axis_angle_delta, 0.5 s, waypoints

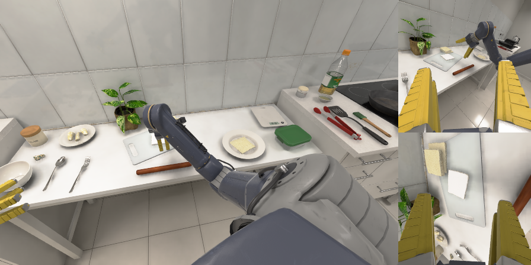R 634 -382 140, 48 -29 -83, -71 43 -56, 110. L 581 88 275, 11 -99 -7, -92 -13 37, 110. Camera 79 -60 693, 52 -54 -66, -72 -70 0

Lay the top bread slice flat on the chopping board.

done
